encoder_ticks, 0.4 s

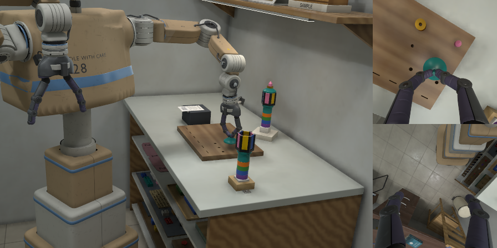R joints 135 40 -106 123 -83 35 81, 312 -264 354, 0 0 -100, 0 100 0, 126, tips 0 -74 146, 0 74 147. L joints 90 74 -116 98 -68 -13 -66, 299 541 83, 0 17 -99, 100 0 0, 1, tips 0 7 145, 0 -10 146. Torso joints 536. Base. Camera 1217 -824 701, -61 72 -34, 75 66 5
3583,2503,843,3450,1102,2446,2965,126,0,-74,146,0,74,147,3075,2888,731,3165,1278,1900,1296,1,0,7,145,0,-10,146,536,0,0,2048

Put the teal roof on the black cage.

3581,2504,842,3451,1103,2444,2966,126,0,-74,146,0,74,147,3216,2803,715,3236,1157,1956,1386,0,0,-18,129,0,29,118,537,0,0,2048
